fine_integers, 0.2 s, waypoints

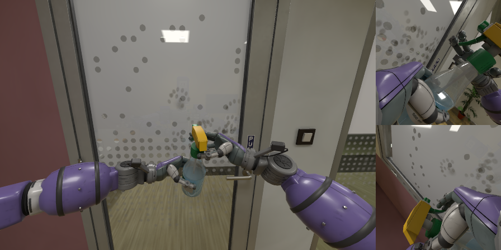R 520 50 506, -39 92 -1, 87 37 33, 76, tips 16 3 124, 23 94 125, 6 95 125, -10 41 65. L 540 52 390, -17 -93 -32, -92 26 -27, 61, tips 14 -11 124, 21 -88 127, 4 -86 125, -13 -88 121. Base. Head 10 12. Camera 168 16 645, 96 17 -21, 17 -98 0
52031,5003,50643,-6862,-15605,-11558,7607,1633,326,12438,2334,9351,12530,550,9516,12505,-987,4054,6486,53975,5212,39045,10742,-17616,11055,6088,1363,-1120,12388,2095,-8803,12665,372,-8613,12506,-1266,-8839,12108,0,0,0,1749,2105

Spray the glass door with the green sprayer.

51966,4960,50694,-6850,-15589,-11575,7109,1533,426,12438,2399,8887,12527,650,9016,12505,-986,4061,6531,53963,5191,39101,10756,-17659,11077,4573,1664,-6029,10804,2114,-6742,12645,408,-6553,12116,-1206,-8017,12060,-13,-18,-2,1745,2118
